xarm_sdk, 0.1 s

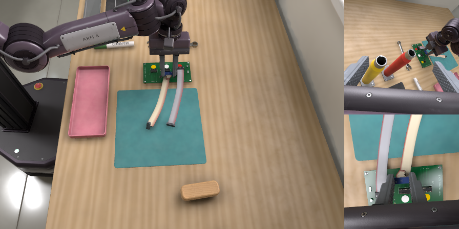R 627 -118 38, 2 -27 -96, -100 -10 1, 24. L 517 227 266, 63 -54 -56, -37 -84 39, 110. Camera 633 -629 693, 1 48 -87, 100 4 3
right.set_servo_cartesian([627.1, -117.5, 38.0, 179.4, -15.9, -84.2])
right.set_gripper_position(186)
left.set_servo_cartesian([517.2, 227.1, 265.6, 144.9, -46.8, 3.2])
left.set_gripper_position(850)

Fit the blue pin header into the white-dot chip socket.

right.set_servo_cartesian([624.8, -101.1, 37.2, 180.1, -15.7, -84.5])
right.set_gripper_position(0)
left.set_servo_cartesian([516.9, 226.6, 265.9, 145.0, -46.8, 3.1])
